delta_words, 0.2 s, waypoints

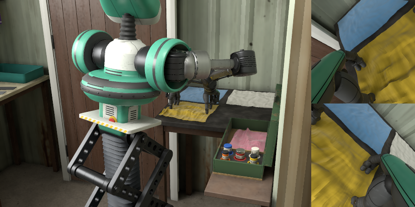R 246 691 1782, -1 100 -4, 26 4 96, 61, tips 15 9 124, 23 85 125, 7 85 125, -10 40 66, -22 39 60. L 74 691 1860, -2 100 -3, -41 -4 -91, 62, tips 15 -8 124, 24 -85 125, 6 -85 125, -10 -40 66, -22 -39 59. Base. Camera 1487, -1 34 94, 100 3 0

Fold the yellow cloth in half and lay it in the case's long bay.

R down 3 tipaway 0 close 1t500500500i500499499m500500501r500500500l500500500 L down 2 tipaway 0 close 1t500500500i500500500m501500500r500500499l500500500 B500500500
